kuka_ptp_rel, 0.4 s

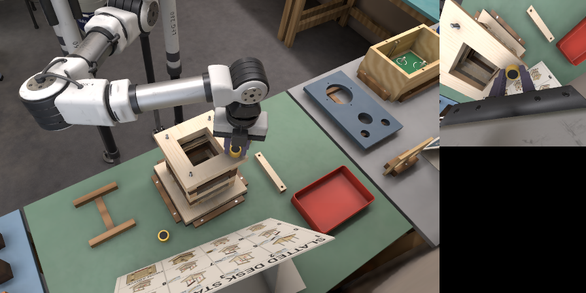R joints 52 94 -78 117 -81 99 -78, 665 47 209, -1 0 -100, 59 81 0, 28. Torso joints 660. Base. Camera 980 -242 841, -45 34 -83, 53 84 6

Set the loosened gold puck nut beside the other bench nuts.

PTP_REL {A1 -0.08, A2 0.26, A3 0.04, A4 -0.15, A5 0.24, A6 -0.06, A7 -47.65}
GRIP(0.0)
